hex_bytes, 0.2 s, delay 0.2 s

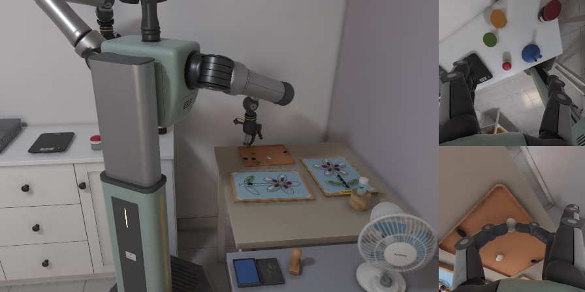R 169 806 1656, 5 99 9, 47 -11 88, 11, tips 0 -15 129, 23 92 138, 0 13 131, -23 91 138. L -510 412 1702, 0 100 0, 91 0 -42, 126, tips 0 76 145, 23 -74 147, 0 -74 147, -23 -74 147. Base. Camera 839, 1 44 90, 100 -1 0

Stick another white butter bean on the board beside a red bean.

6506B17D97FA810737FFF8008008008007F07F88008008008007F380A8008057FE800800800000800800800800800800800800800800800800800800800
